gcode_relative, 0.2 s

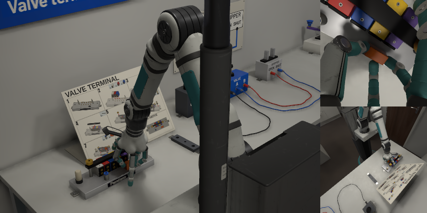R 559 -60 51, 27 0 -96, -30 -95 -8, 27, tips 0 -23 146, 89 -29 145, 15 22 146, -8 11 142, -89 -29 145. Base. Camera -527 703 935, 68 -57 -45, -66 -75 -3

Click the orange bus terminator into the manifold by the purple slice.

G91 G1 X-0.4 Y0.1 Z-4.0 A0.0 B0.0 C0.0 S11.2
M100 (thumb) 0.0 5.2 -3.2
M100 (middle) -3.0 -3.2 -2.3
M100 (ring) 2.1 -3.1 -3.0
